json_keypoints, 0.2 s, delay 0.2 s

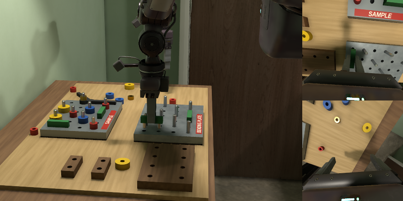R 444 -334 119, 0 0 -100, 50 -87 0, 110. L 424 98 74, 0 0 -100, 0 -100 0, 13. Base. Camera 297 1242 523, 11 -94 -33, -99 -11 0
{"right": {"points": [444.1, -334.5, 239.0, 411.6, -278.1, 119.1, 476.3, -390.9, 119.0]}, "left": {"points": [424.2, 97.9, 194.2, 423.9, 81.6, 74.2, 423.9, 114.9, 74.3]}, "base": [0.0, 0.0, 0.000]}

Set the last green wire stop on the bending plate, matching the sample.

{"right": {"points": [443.8, -334.5, 239.1, 411.2, -278.2, 119.2, 476.0, -390.9, 119.1]}, "left": {"points": [425.1, 98.3, 194.2, 424.7, 88.5, 74.1, 424.7, 108.8, 74.2]}, "base": [0.0, 0.1, 0.000]}
